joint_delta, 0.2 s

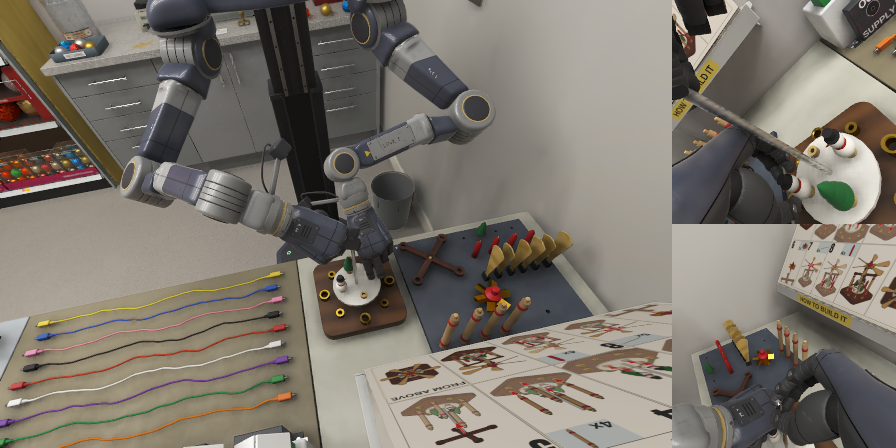R joints 27 60 -64 81 87 -65 13, 503 38 233, -41 50 -77, 78 63 0, 2, tips 15 38 124, 24 55 125, 6 55 126, -10 43 56, -22 42 51. L joints 28 60 -102 100 14 -87 82, 494 83 86, 10 15 -98, -99 -9 -11, 25, tips 14 -26 124, 24 -67 126, 5 -65 124, -10 -41 59, -22 -41 53. Torso joints 617. Base. Camera 883 -16 708, -65 5 -76, 19 98 -9

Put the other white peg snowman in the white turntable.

R500500500500500500500504t500497500i499502500m499503500r500500500l501500501 L507511523526515470492504t501501501i500498500m500496500r500501505l501501504 B500500500
